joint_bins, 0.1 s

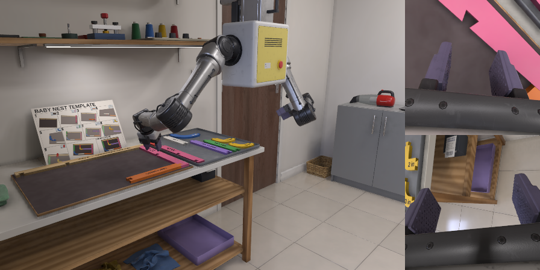R joints -31 -1 73 111 86 -97 127, 107 -495 129, 74 37 -56, 14 -90 -42, 94. L joints -19 54 -5 112 69 -64 -53, 333 369 80, 17 -42 -89, -92 -39 0, 50. Torso joints 447. Base. Camera -790 1261 513, 65 -72 -26, -75 -67 -1

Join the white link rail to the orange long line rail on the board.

128 128 128 127 128 128 127 255 141 114 121 128 108 123 153 136 129 128 128 128
